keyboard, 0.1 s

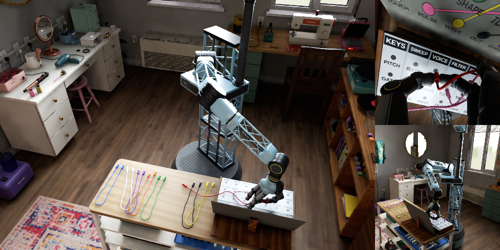R 417 1320 963, -5 100 -5, -100 -6 -5, 5, tips 0 -17 157, 30 96 176, 0 12 159, -30 95 177. Base. Camera 1410, 0 63 77, 100 0 0

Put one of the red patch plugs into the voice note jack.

> f4 i1 x5
